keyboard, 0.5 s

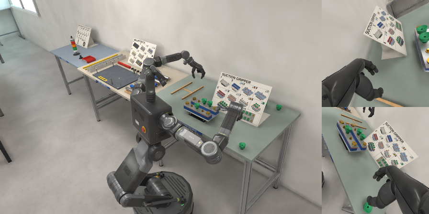R 349 1043 1298, 0 100 1, 31 0 95, 55, tips 15 12 124, 24 82 125, 7 82 125, -10 41 66, -22 39 59. L 208 1024 1945, 0 100 -1, -97 1 24, 47, tips 15 -16 124, 24 -77 125, 6 -77 125, -10 -41 66, -22 -40 59. Base. Camera 2066, -6 55 83, 99 11 0

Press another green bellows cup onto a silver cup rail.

R> d51 f84 s48 j1
